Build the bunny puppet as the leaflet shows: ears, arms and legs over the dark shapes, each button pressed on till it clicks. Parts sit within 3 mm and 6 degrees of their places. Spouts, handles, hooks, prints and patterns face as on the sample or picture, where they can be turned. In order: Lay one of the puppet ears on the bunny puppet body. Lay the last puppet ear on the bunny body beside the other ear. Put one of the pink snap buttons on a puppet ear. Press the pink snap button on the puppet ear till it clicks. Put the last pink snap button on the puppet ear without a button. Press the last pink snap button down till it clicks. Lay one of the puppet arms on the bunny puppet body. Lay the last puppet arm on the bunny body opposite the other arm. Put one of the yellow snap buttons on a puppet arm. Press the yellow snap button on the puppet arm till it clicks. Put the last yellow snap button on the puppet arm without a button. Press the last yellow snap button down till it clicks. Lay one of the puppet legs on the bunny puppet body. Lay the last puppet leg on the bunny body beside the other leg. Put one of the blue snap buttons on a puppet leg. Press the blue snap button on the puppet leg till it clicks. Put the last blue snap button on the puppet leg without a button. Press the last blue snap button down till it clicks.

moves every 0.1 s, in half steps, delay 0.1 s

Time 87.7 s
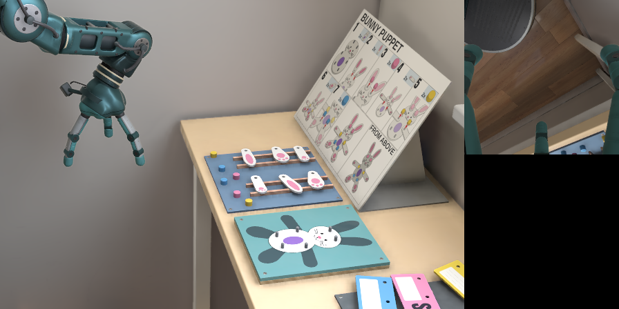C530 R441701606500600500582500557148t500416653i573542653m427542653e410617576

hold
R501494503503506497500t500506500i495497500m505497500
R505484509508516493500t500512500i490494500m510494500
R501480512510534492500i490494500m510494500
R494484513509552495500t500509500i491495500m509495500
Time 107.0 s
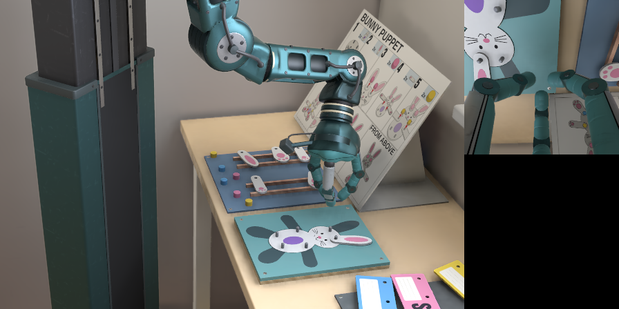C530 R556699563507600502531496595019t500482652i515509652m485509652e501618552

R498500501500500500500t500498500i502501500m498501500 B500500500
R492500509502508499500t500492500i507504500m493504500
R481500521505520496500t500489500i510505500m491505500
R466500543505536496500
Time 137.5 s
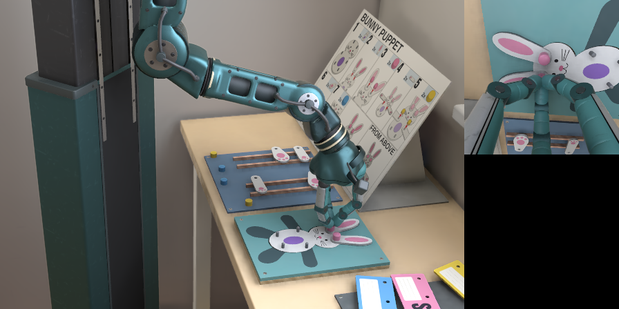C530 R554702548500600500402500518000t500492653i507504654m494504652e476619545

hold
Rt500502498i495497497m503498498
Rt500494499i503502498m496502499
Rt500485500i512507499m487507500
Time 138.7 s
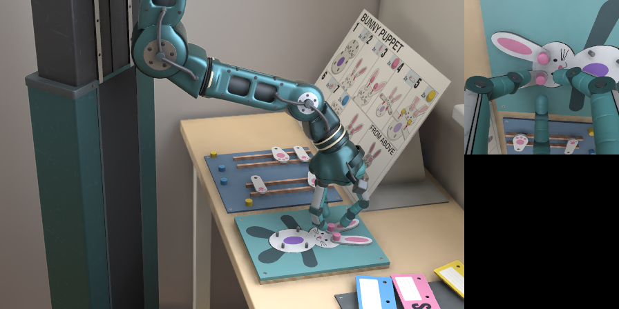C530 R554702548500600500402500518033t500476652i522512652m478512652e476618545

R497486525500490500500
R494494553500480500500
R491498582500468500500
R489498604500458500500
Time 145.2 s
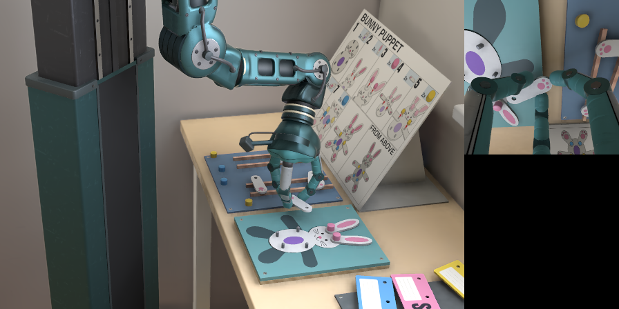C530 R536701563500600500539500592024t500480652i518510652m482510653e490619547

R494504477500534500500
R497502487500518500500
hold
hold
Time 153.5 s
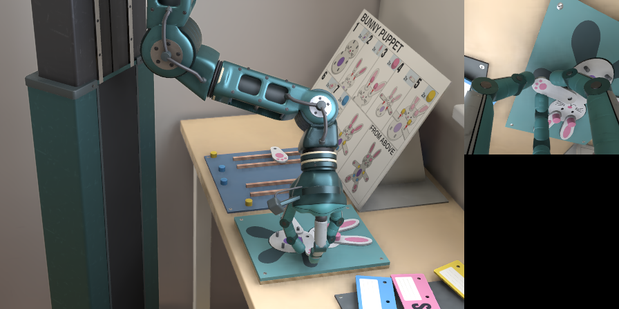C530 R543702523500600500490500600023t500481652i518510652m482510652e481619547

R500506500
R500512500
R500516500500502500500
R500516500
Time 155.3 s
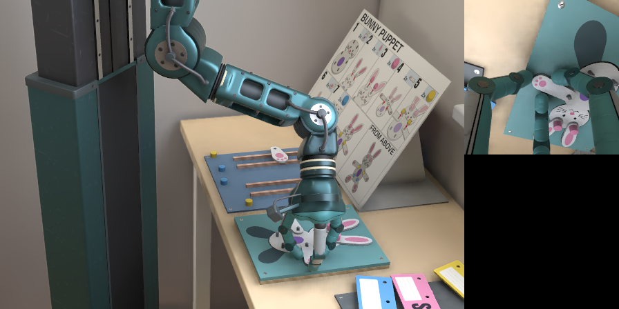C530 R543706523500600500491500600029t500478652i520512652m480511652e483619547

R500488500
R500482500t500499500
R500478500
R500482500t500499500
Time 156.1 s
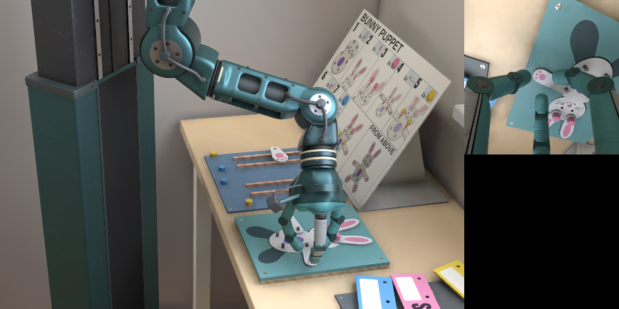C530 R543702523500600500491500600031t500476652i521512652m480512652e481619547

R484488534t500505500i496498500m504498500
R467488560500496500500
R456492582500494500500t500505500i496498500m504498500
R444496599500492500500t500501500i499499500m501499500
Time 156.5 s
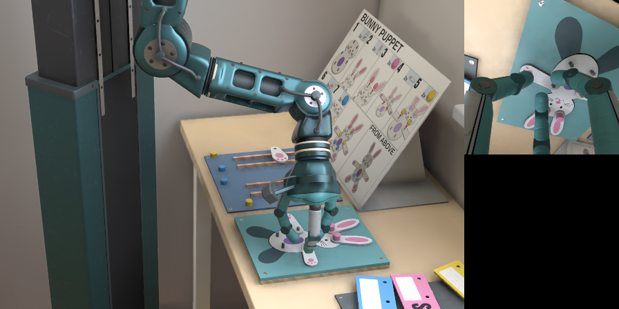C530 R540700530500600500489500599024t500480652i518510652m482510652e476618546

R443498608503492500500t500504499i495497498m505497498
R441500609503494500500t500501500i498499500m502499500
R443504611503494500500t500502499i497498499m503498499
R443510605501494502500t500503498i496498498m504498498
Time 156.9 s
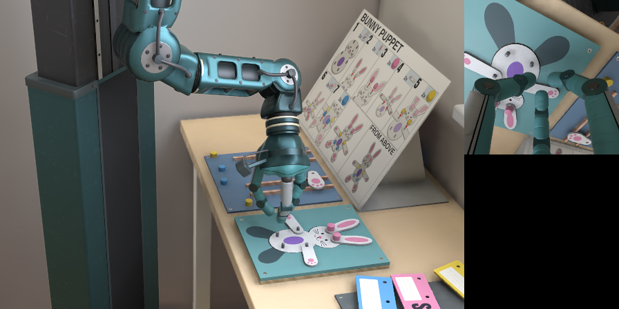C530 R528699551501600499484501599016t500484652i514508651m486508651e472617537

R447516597501494502500t500501500i499500500m501500500
R459518574503494503500t500503499i497498498m503498498
R473516553i498499499m502499499
R486510527t500498501i502501501m498501501
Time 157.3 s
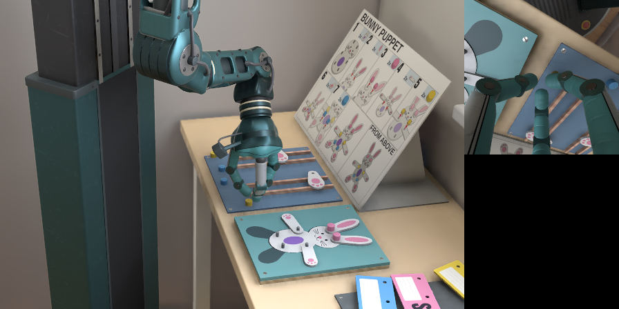C530 R518702569501600499480501598012t500485651i513507651m488507651e481618536

hold
Ri503502502m496502502
hold
R500502500
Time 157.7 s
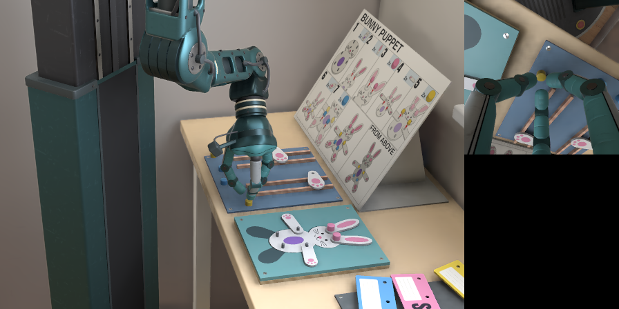C530 R516703573500600500479500598015t500484652i514508652m487508652e483619538

R500510500
R500518500
R500522500
R501520502
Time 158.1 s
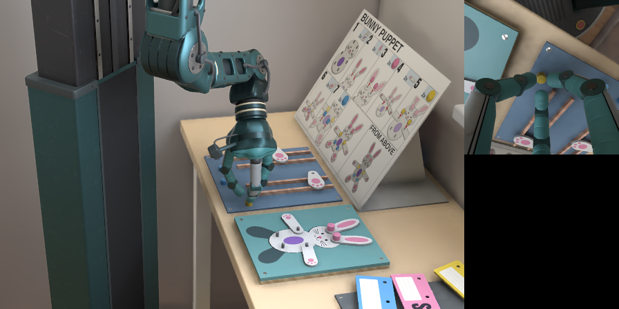C530 R516704573500600500479500598016t500484652i514508652m486508652e483619538

R501514502
R500508500
hold
hold
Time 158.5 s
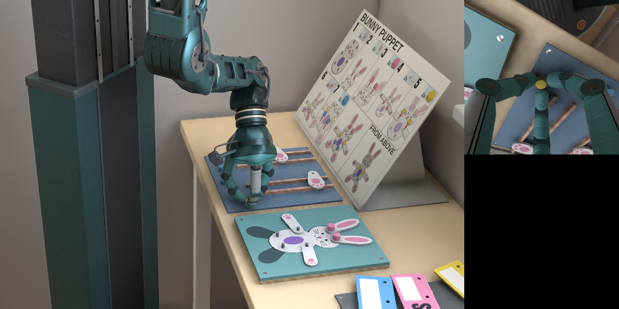C530 R516708573500600500479500598016t500484652i514508652m486508652e484619540

hold
Rt500504500i497498500m503498500
hold
Rt500504500i496498500
Ri496498500m504498500
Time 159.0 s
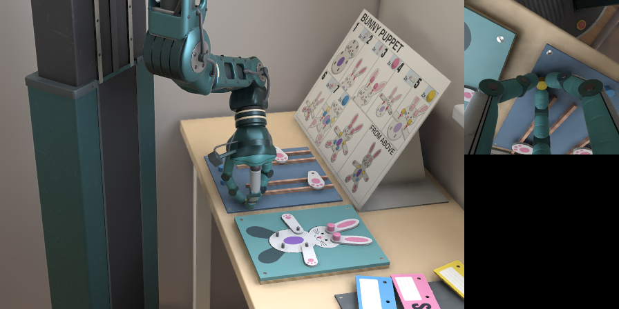C530 R516708573500600500479500598012t500487652i512507652m487507652e484619540

Rt500502498i497498498m503498498
Rt500504498i495497497m505497497
R500492500
R500478500
R507466492
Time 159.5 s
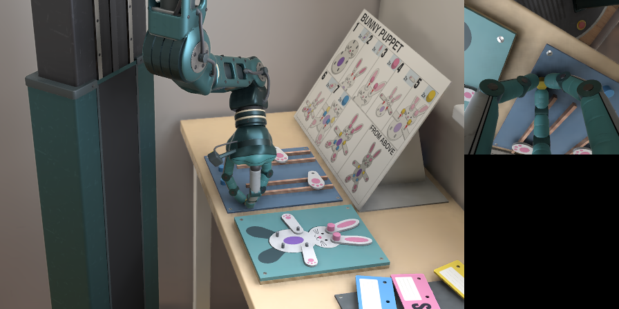C530 R516708573500600500479500598010t500487652i511507652m488507652e484619540

R515462477
R532468454
R551480426
R564490407
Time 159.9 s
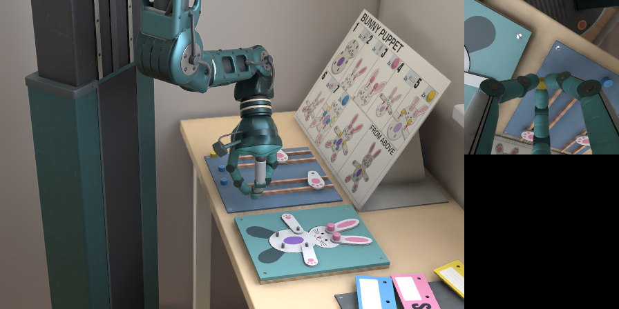C530 R519701568499600500479500598010t500487652i511507652m488507652e480618536

R568496399
R568500396
R569504398
R559506411
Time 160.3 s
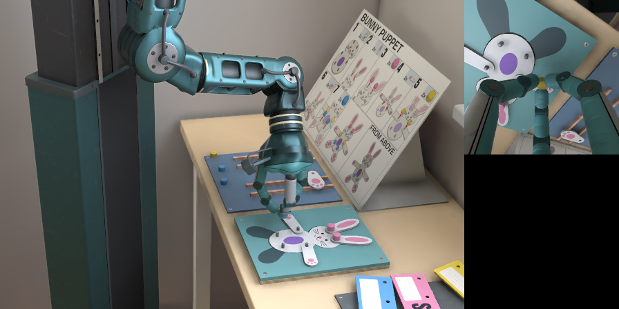C530 R533699549499600501480499598010t500487652i511507652m488507652e473618540

R544504436
R525502464
R513500484
hold
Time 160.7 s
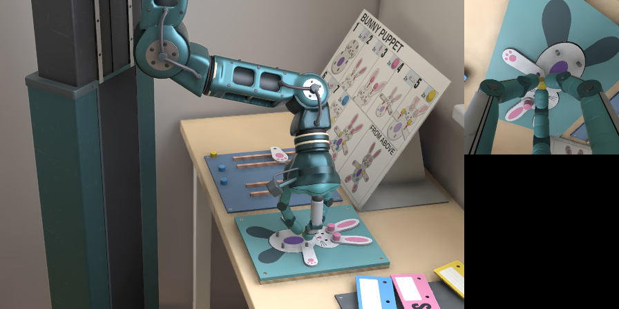C530 R542700535499600501479499598010t500487652i511507652m488507652e477619545

R498500501499500498500
hold
hold
R500508500
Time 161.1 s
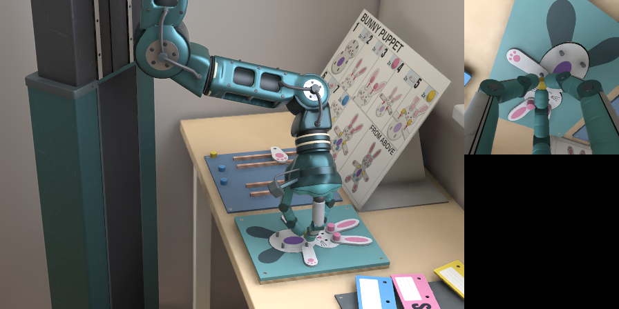C530 R542700534500600500479500598010t500487652i511507652m488507652e477619545

R500516500
R500518500
R500516500
R501514502
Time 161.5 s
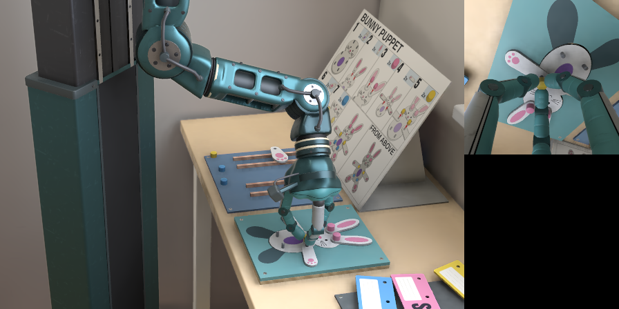C530 R542702534500600500479500598010t500487652i511507652m488507652e478619545

R501510502
hold
hold
hold
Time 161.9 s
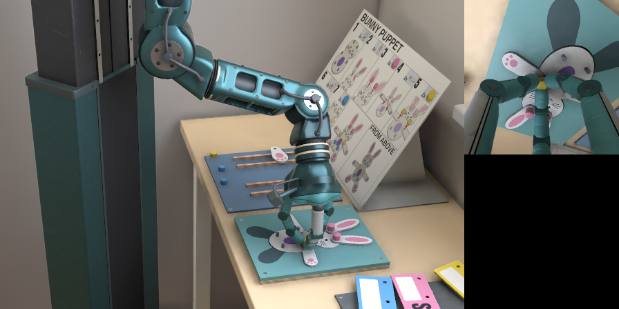C530 R542704535500600500479500598010t500487652i511507652m488507652e479619545

Rt500502499i498499499m502499499
Rt500501500i500500501m501500500
Rt500499500i501500500m499500500
Rt500498500i501501500m498501500
Rt500497500i502501500m498501500
Rt500497500i502501500m498501500
Ri502501500
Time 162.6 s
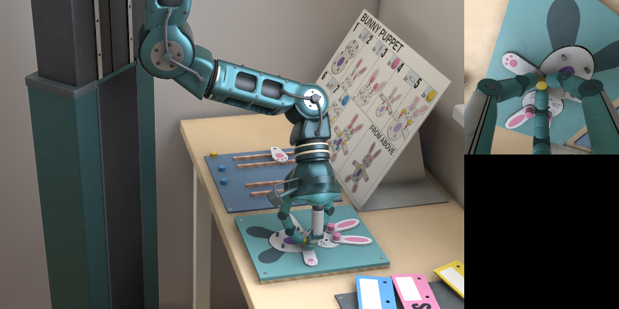C530 R542704535500600500479500598014t500485652i513508653m486508652e479619545

Rt500498500
R500496500i501501500m499501500
R500488500
R500482500
R500484500
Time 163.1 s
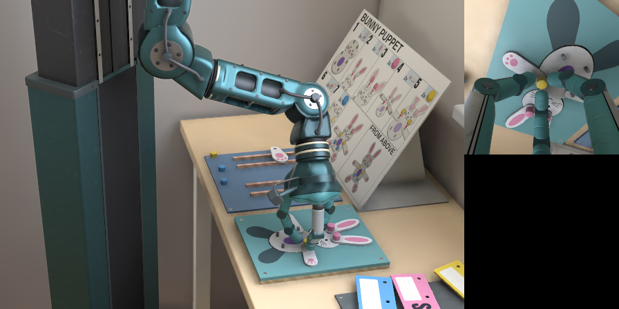C530 R542704535500600500479500598018t500482652i515509653m485509652e479619545

R498490501
hold
hold
hold
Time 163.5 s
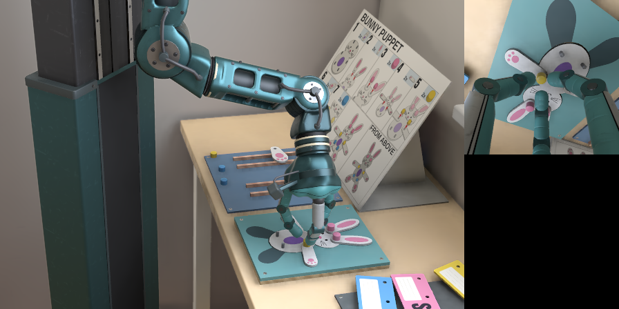C530 R542701535500600500479500598019t500482652i515509653m485509652e477619545

Rt500505500i495497500m504498500
hold
Rt500505500
Rt500505500i495497500m504498500
Rt500505500i495497500m504498500
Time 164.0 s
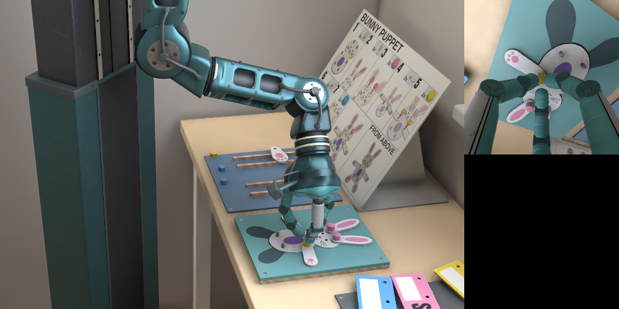C530 R542701535500600500479500598009t500487652i511506653m488507652e477619545

Rt500505500i495497500m504498500
Rt500505500i495497499m504498500
Rt500505500m504498500
R500502500m505497500
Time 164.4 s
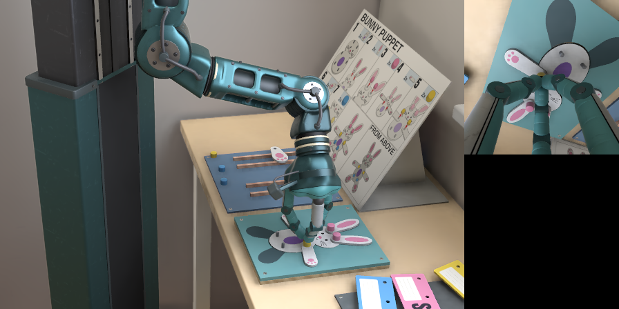C530 R542701535500600500479500598001t500492653i507504654m492505653e477619545

R500506500t500504498i494496497m504497498
R500512500t500506497i492495496m506497497
R500516500i493496496
R500518500t500512494i485491491m512493492
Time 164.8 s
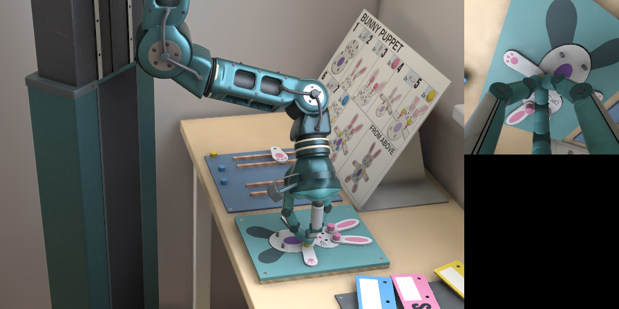C530 R542702535500600500479500598000t500493653i507504654m493504653e478619545

R500522500t500524485i470483477m527484478
R502522499t500534475i460477460m538478462
Rt500534473i459476457m539477459
R502516499
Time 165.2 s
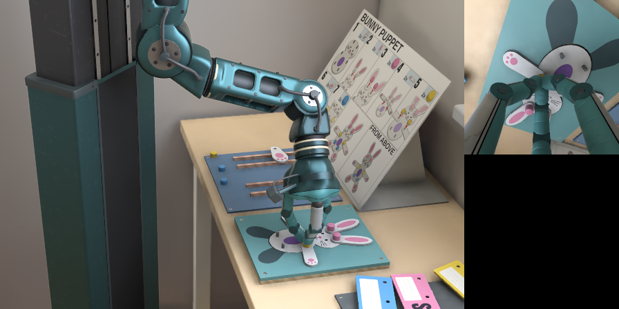C530 R542703535500600500479500598000t500494653i507504653m493504653e479619545

R504502499
hold
hold
hold
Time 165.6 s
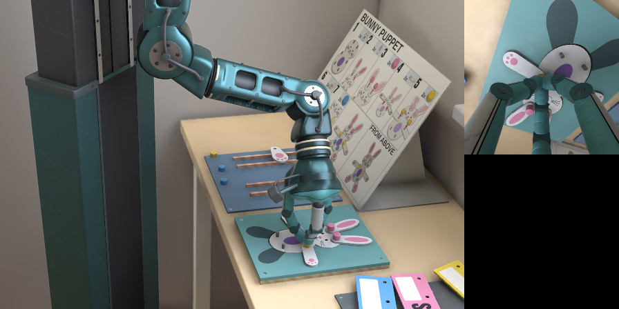C530 R542703535499600500479500598000t500494653i506504653m493504653e478619545

hold
R503502500499500498500
hold
hold
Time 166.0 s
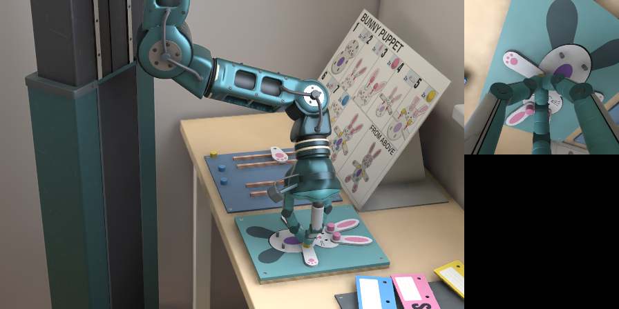C530 R542703535500600500479500598000t500494653i506504653m493504653e478619545

Ri460477459m539478460
Rt500525482i468482471m530482472
Rt500506493i489494490m511494490
Rt500491499i506503499m495503499
Rt500489500i509505499m492504500
Rm491505502
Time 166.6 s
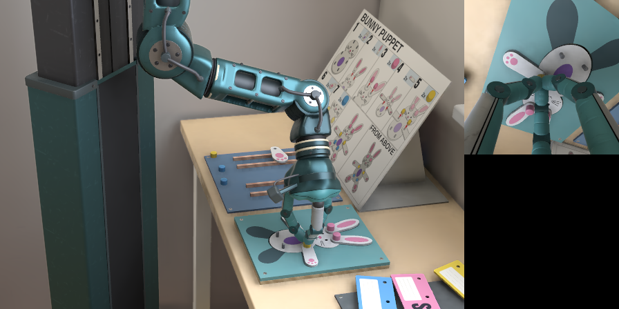C530 R542703535500600500479500598000t500492651i507504652m493504651e478619545

Rt500496501i505503501m495503501
hold
R499498498
R500490500
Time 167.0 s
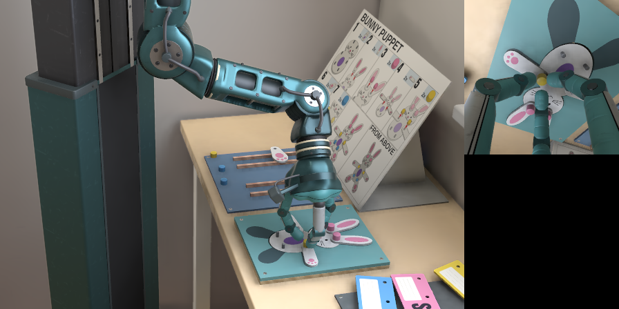C530 R542703535500600500479500598017t500484652i515508652m485508652e479619545

R498482501
R493482516500498500500
R481490534500496500500
R468496562500492500500
